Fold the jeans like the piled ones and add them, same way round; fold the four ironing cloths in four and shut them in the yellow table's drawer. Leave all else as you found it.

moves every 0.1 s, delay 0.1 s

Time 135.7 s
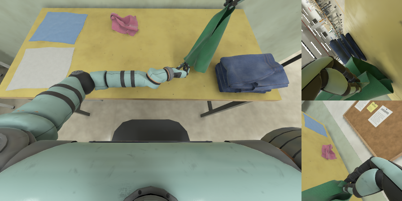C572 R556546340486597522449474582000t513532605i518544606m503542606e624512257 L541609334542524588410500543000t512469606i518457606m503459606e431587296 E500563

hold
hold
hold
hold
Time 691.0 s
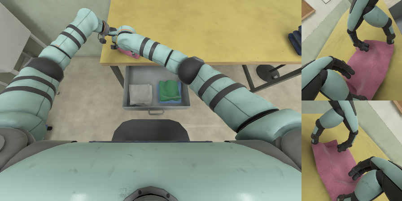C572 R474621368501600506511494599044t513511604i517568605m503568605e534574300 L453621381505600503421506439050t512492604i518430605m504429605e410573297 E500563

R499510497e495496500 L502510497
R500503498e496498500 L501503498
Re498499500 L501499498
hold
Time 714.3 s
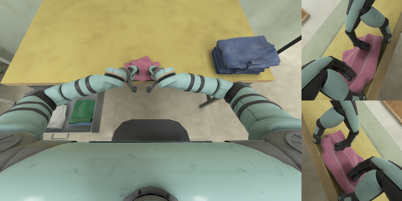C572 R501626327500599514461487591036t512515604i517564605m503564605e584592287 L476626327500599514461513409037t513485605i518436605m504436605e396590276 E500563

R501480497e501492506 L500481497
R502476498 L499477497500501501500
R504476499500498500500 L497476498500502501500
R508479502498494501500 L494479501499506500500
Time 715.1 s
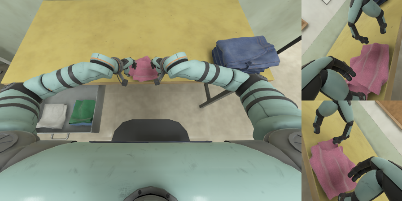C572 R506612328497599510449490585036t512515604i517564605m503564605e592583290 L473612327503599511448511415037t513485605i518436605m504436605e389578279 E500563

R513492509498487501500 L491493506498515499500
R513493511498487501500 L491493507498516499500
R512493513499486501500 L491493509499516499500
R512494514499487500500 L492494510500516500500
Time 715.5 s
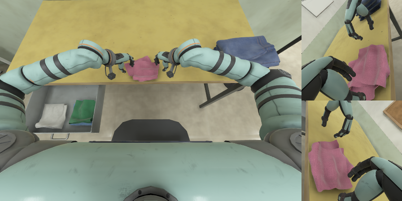C572 R512609333494600507433491574036t512515604i517564605m503564605e600575290 L469610330506600506429509430037t513485605i518436605m504436605e383569278 E500563

R512494514499487500500 L493494510500516500500
R511494515500487500500 L493494511499516500500
R510495516500488500500 L493495511500515500500
R509495516500488500500 L494496512500514501500
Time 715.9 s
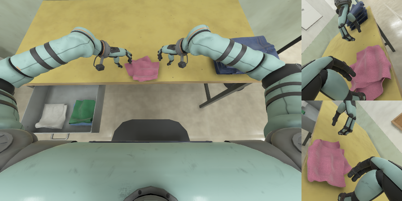C572 R517607340493600504419492559036t512515604i517564605m503564605e603569290 L465607335508600503414508449037t513485605i518436605m504436605e382564280 E500563

R509496516500489499500 L495496512500514501500
R508496515501490499500 L496496512501514500500
R507497515501490500500 L496497511501513500500
R506498514500491500500 L496497510500511501500
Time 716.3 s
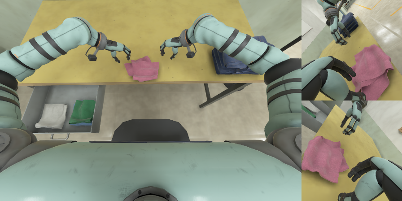C572 R520606347493600503410492544036t512515604i517564605m503564605e602566292 L463606341508600502405508469037t513485605i518436605m504436605e385563283 E500563

R506498512500493499500 L497498509500510501500
R503498506501496499500 L498499505501506501500
L500498500
hold
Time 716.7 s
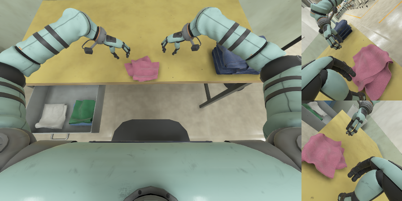C572 R522606353493600502406493534036t512515604i517564605m503564605e599566294 L461606345507600501402508483037t513485605i518436605m504436605e389564286 E500563

R500498499500500500500
hold
hold
R505499503500497500500 L510499500500501500500t500498500i500502500m500502500
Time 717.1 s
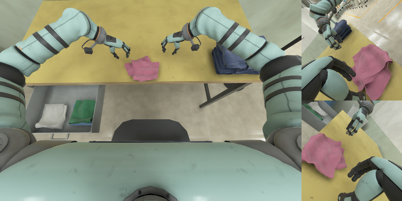C572 R522606353493600502406493534036t512515604i517564605m503564605e599566294 L461606345507600501402507483037t513485605i518436605m504436605e389564287 E500563

R510499507500495500500 L519499501500502501500t500493499i500504500
R512499510500494500500 L524499501500503502500t500498500i500502500
R512499511500493500500 L526499501500504501500t500492499i500504500m500502500
R512498511500492500500 L528500501500504501500t500502500i500499500m500501500
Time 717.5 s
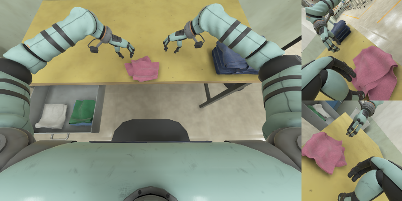C572 R526606356493600502404493528036t512515604i517564605m503564605e598566295 L468606346506600501401506486030t513481604i518439605m504438605e393564290 E500563

R511498510501492500500 L529501501500504502500t500502500i500499500
R511498510501492500500 L530502501500504502500m500499500
R511498510500493499500 L532502501500504501500
R510498509500493499500 L532502502500504501500
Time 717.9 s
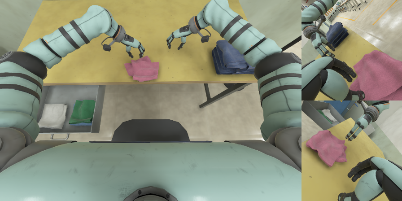C572 R531606361493600501401492515036t512515604i517564605m503564605e595566297 L481607347503600500400503492031t513482604i518438605m504439605e403565297 E500563

R508499507500493500500 L532503502500504502500
R507500506500494500500 L531504502501504502500
R507500505500494500500 L531504502501504502500
R506500504500495499500 L530505502501504502500
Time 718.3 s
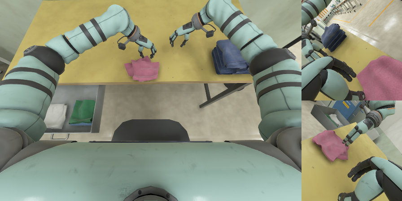C572 R535606365493600500400493505036t512515604i517564605m503564605e590565300 L495609348501600500400500498032t513483604i518438605m504438605e416566303 E500563

R505500504501496499500 L527507502501504501500
R503500503501496500500 L522511501500503501500
R502499501500497500500 L515516500500502501500
L507518500
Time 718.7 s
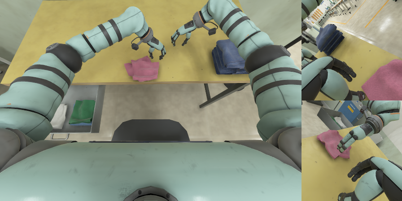C572 R537607367493600500400493497036t512515604i517564605m503564605e586564302 L507614350498600499400498504032t513483604i518438605m504438605e430567306 E500563

L501518499
L499510499
L499502499
hold
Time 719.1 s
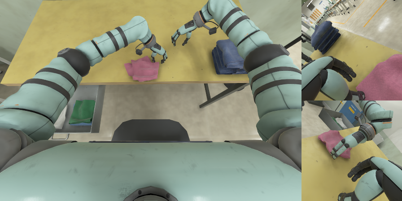C572 R537607368493600500400493496036t512515604i517564605m503564605e586564302 L509621350497600500400498505032t513483604i518438605m504438605e433571305 E500563

hold
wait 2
L499498498
R498498498 L498497498
hold
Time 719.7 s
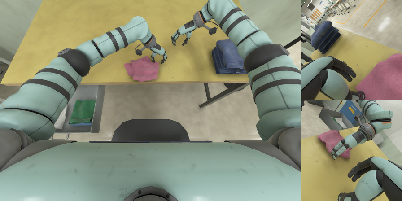C572 R537607368493600500400493497036t512515604i517564605m503564605e586564302 L509621350498600500400498505032t513483604i518438605m504438605e433571304 E500563

hold
hold
L500503498
L501507497
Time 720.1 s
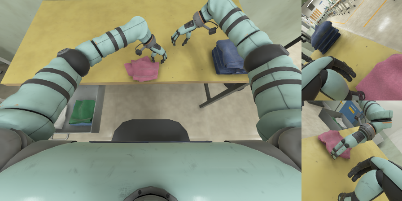C572 R537607368493600500400493497036t512515604i517564605m503564605e586564302 L509621350498600500400498505032t513483604i518438605m504438605e433571305 E500563

L501509497
L501508497
hold
L500500499
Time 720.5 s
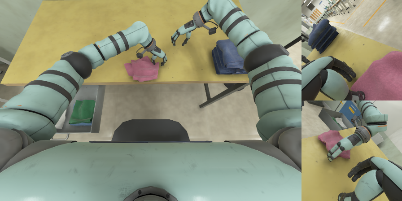C572 R537607368493600500400493497036t512515604i517564605m503564605e586564302 L509626349497600500400498505032t513483604i518438605m504438605e434573304 E500563

hold
hold
hold
L499500498
L499501498
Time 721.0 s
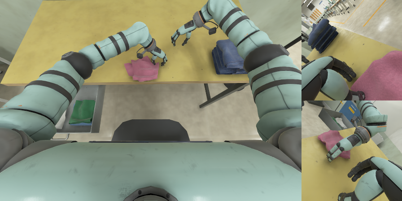C572 R537607368493600500400493497036t512515604i517564605m503564605e586564302 L510626349498600500400498505032t513483604i518438605m504438605e434573304 E500563

L499501499
L499500499
hold
L499500499
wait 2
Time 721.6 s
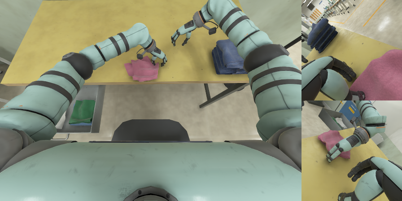C572 R537607368493600500400493497036t512515604i517564605m503564605e586564302 L509627349498600500400498505032t513483604i518438605m504438605e435574303 E500563

hold
Lt500495500i500505500m500505500
L498499499
L497499499
L497500498t500495500i500505500m500505500
L497500498i500505500m500505500
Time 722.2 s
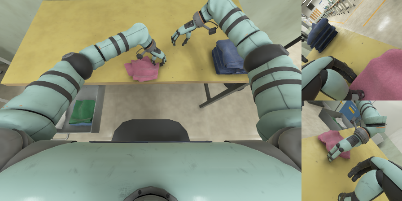C572 R537607368493600500400493497036t512515604i517564605m503564605e586564302 L509627349497600500400497505025t513480604i518443605m504442605e434574303 E500563

L496500499t500496500i500505500
Lt500496500i500505500m500505500
L497500499t500496500i500505500m500505500
L497500499t500496500i500505500m500505500
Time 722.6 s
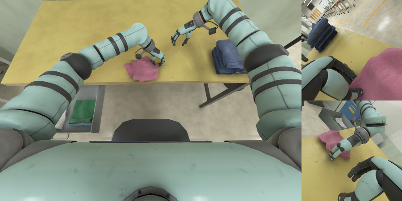C572 R537607368493600500400493497036t512515604i517564605m503564605e586564302 L508627349497600500400497505015t513476604i518448605m504448605e433574303 E500563

L497500499t500496500i500505500m500505500
L497500499t500495500i500506500m500505500
L497500499t500495500i500506500m500505500
L497500499t500494500i500508499m500506500
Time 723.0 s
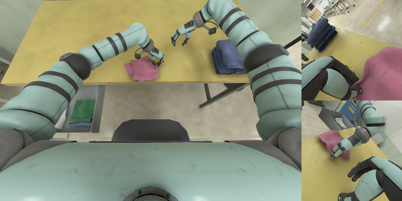C572 R537607368493600500400493497036t512515604i517564605m503564605e586564302 L507627349497600500400497505007t513472605i518452606m504453606e432574303 E500563

Lt500493499i500509497m500506499
Lt500493499i500506498m500507499
Lt501491497i499508497m500504498
Lt503478491i497515494m500507496
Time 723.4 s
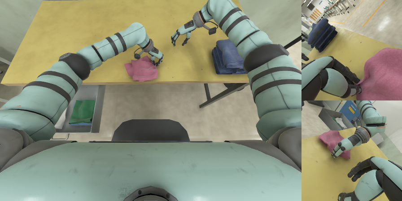C572 R537607368493600500400493497036t512515604i517564605m503564605e586564302 L506627349497600500400497505000t512470605i519456606m504458606e432574303 E500563

Lt505467483i496523488m501510493
Lt506465480i496524486m501512492
Lt506464480i494522487m502512493
Li496523487
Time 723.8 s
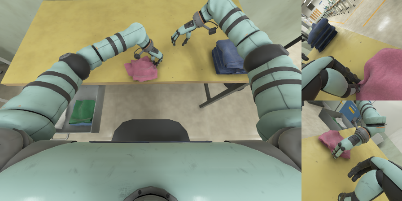C572 R537607368493600500400493497036t512515604i517564605m503564605e586564302 L506627349497600500400497505000t511468604i519459605m503459605e432574303 E500563

hold
hold
Rt501502500i500498500m500499500 L499493499i496524486
Rt501511499i500493499m500497500 L499486499
Rt500503500i500498500m500499500 L498481498501499499500
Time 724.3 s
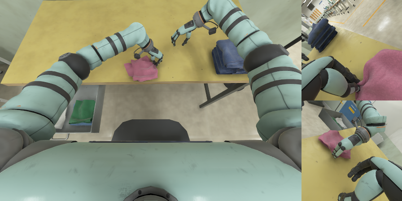C572 R537607368493600500400493497036t512515604i517564605m503564605e586564302 L506626349497600500400497505000t511467604i518458605m503458605e431574303 E500563

R499498498500499500500t501511498i500492498m500496499 L497479496501497499500
R497498497500498500500t500496500i500502500m500499500 L495478494500494499500
R496499498500498500500 L493478492500491499500
R495499498500498500500t499494501 L491479489500489499500
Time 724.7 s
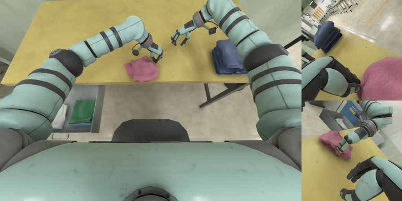C572 R537607367493600499400493495023t513523603i517557604m503561605e585564302 L505618348498600501400498500000t511467604i518459605m503458605e426570304 E500563

R494499497501497500500 L488481488499487499500
R492500497501496500500 L487485487499486499500
R490500497500496500500 L486488487500485499500m501513493
R488500496500496499500 L485490487500485499500
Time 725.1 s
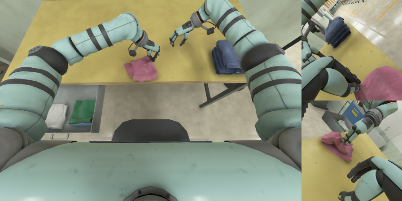C572 R534608367493600500401493490031t513517604i517561605m503561605e583564303 L501610343500600500402500480000t511466604i519459605m503459605e415566302 E500563

R486500496500496499500 L486492487500485498500
R484501496500496500500 L486494488500485499500m501513492
R483502496500496500500 L485494488500485499500
R482501496500496499500 L485495489500485499500
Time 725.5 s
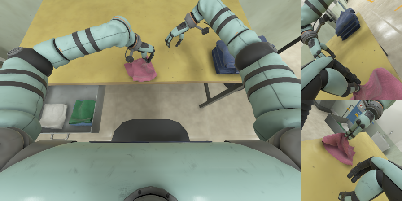C572 R528609366493600499402493484031t512517604i517561605m503561605e579564305 L494607338501600501409502458000t511466604i519459605m504459606e406564299 E500563

R482501496501496499500 L486496489500486500500
R482501495501496500500 L486497490500487500500
R484501495500496500500 L487497491500488499500
R485501496500497499500 L488498492500489500500
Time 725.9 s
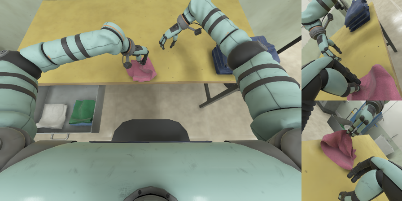C572 R520610365494600499403494478031t512517604i517561605m503561605e573564306 L488605334502600502421503439000t511466604i518459605m503459606e399563295 E500563

R486500497500498499500 L490498492500491500500
R492499497500498500500 L494499495500494500500
hold
L501498499
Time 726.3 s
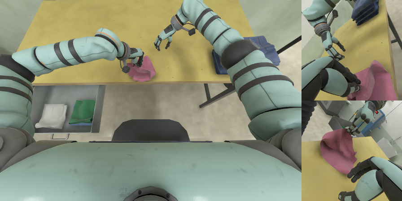C572 R515611364495600498404495474031t512517604i517561605m503561605e568564307 L484605331503600502430503429000t511466604i518459605m503460606e395564292 E500563

hold
hold
hold
L501499499
hold
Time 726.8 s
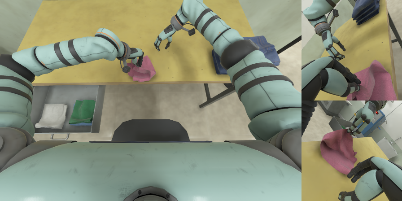C572 R515611364495600498404495474031t512517604i517561605m503561605e568564307 L484605331502600502430503429000t511466604i519459605m503460606e395563292 E500563

L501499499
hold
R501498498
hold
R496499498501499500500t500499500i500501500m500501500
R489499496501497500500
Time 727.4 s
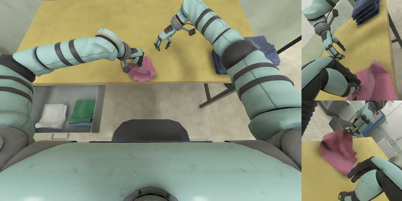C572 R515611364495600498404495473031t512517604i517561605m503561605e568564307 L484605331502600502430503429000t511466604i519459605m503460606e395564292 E500563

R482500494500495500500
R478502494500494500500m500501500
R477504494500495500500
R476506493500496500500
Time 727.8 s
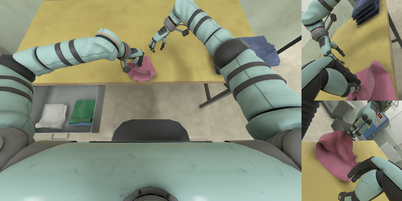C572 R506612362495600498406495466033t512517604i517562605m503562605e562564308 L484605331502600502430503429000t511466604i519459605m503460606e395564292 E500563

R477509493500497500500
R480511494
R484512495
R487513495
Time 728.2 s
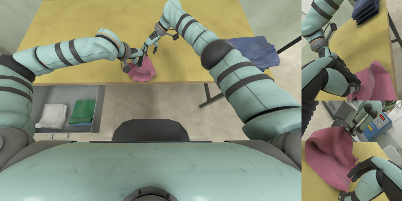C572 R497617360495600498407495463033t512517604i517562605m503563605e551564308 L484605331502600502430503429000t511466604i518459605m503460606e396564292 E500563

R492509496
R498503497
R501499497
hold
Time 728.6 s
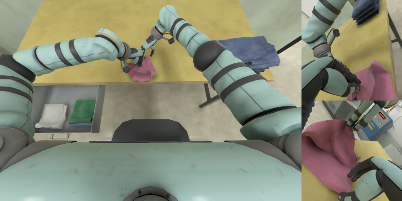C572 R494621360495600498407495463033t512517604i517562605m503563605e545565307 L484605331502600502430503429000t511466604i518459605m503460606e396564292 E500563

hold
R501502498501499499500
R501506498501499497500
R501508497501500497500
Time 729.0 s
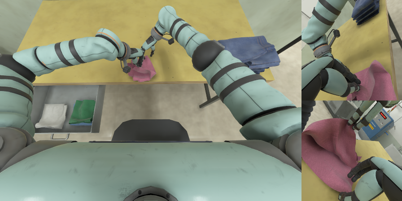C572 R493623360496600498408496462033t512517604i517562605m503563605e544564306 L484605331502600502430503429000t511466604i518459605m503460606e395564292 E500563

R501508497502500497500
hold
hold
hold
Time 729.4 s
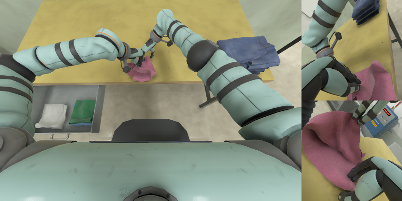C572 R494626360500600500408500462033t512517604i517562605m503563605e539563306 L484605331502600502430503429000t511466604i518459605m503460606e396564292 E500563

hold
R501498497
R501500497
R502501496
hold
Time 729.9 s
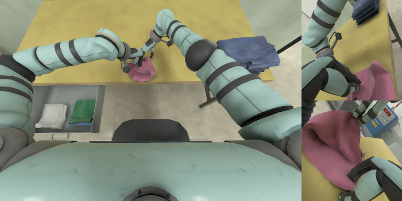C572 R493626360500600500408500462033t512517604i517562605m503563605e537563305 L484605331502600502430503429000t511466604i518459605m503460606e395564292 E500563

R502500496
R502501495
hold
hold
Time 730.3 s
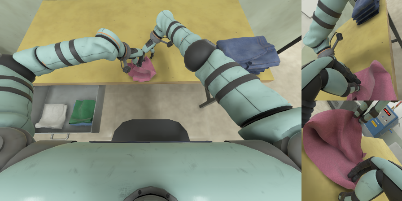C572 R494627360500600500408500462033t512517604i517562605m503562605e536563305 L484605331502600502430503429000t511466604i518459605m503460606e395564292 E500563

Ri501501501
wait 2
Rt500502500i500498500m500498500
R501500496t500505500i500495500m500496500
R500500495m500496500
R500500495t500504500i500495500m500496500
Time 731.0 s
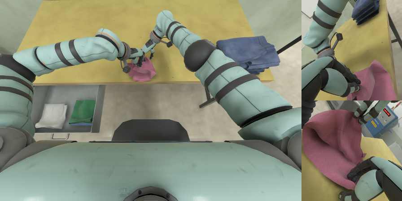C572 R493627360499600500408499462028t512519604i518560605m503560605e536563305 L484605331502600502430503429000t511466604i518459605m503460606e396564293 E500563

R500500496t500504500i500495500m500496500
R500500496i500495500m500496500
R500500496t500504500i500495500m500496500
R500501496i500495500m500496500
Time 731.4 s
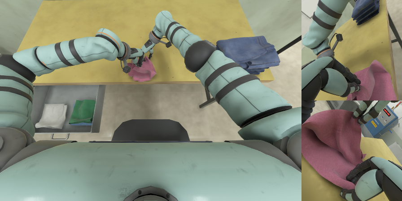C572 R492627359499600500408499462019t513523604i517555605m503555605e537563305 L484605331502600502430503429000t511466604i518459605m503460606e396564293 E500563

R499501496t500504500i500495500m500496500
R500500496t500504500i500495500m500496500
R500500496t500504500i500495500m500496500
R500501496t500504500i500495500m500496500
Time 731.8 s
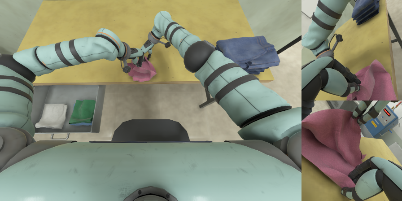C572 R491627359500600500408500462010t513527604i517549605m503551605e537564305 L484605331502600502430503429000t511466604i518459605m503460606e396564293 E500563

R500501496t500505500i500495500m500496500
R501500496t500506500i500498500m500496500
Ri500501500m500495500
Rt500503499m500495500
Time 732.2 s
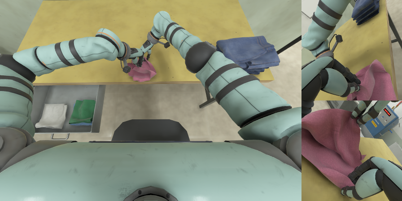C572 R490627358500600500408500462007t512527606i517545606m503548606e538564305 L484605331502600502430503429000t511466604i518459605m503460606e396564293 E500563

Rm500494500
Rt501512496i500495498m500497498
Rt503526491i499487495m501494496
Rt504536483i499479490m501490494
Rt505538480i499478488m501488493
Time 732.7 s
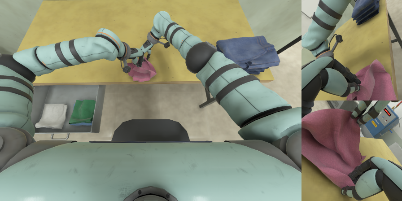C572 R490627358500600500408500462004t512528605i517545605m503546606e538565305 L484605331502600502430503429000t511466604i518459605m503460606e396564293 E500563

hold
hold
Ri499480489
hold
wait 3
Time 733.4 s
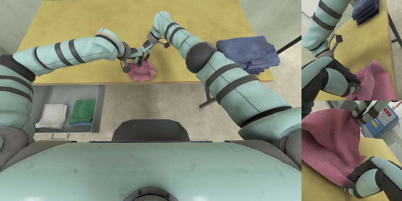C572 R490627358500600500408500462000t510533604i517543605m502545605e538565305 L484605331502600502430503429000t511466604i518459605m503460606e395564292 E500563

R502493497500501500500 L500495499
R502486497 L499491499
R503481497499501500500 L499489499
R503479497499502500500 L498489499
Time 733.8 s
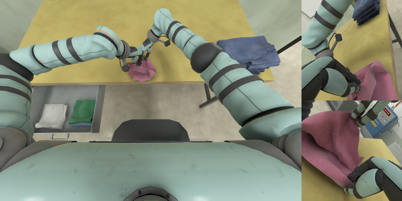C572 R490623358500600500407500463000t510533604i517542604m502545605e543566306 L484603331502600502430503429000t511466604i518459605m503460606e395563292 E500563

R504479498500504500500 L497488500501499500500
R507479498500507501500 L497487501501497500500
R509478499500509501500 L497487502500496500500
R511478500500510501500 L496487502500496500500
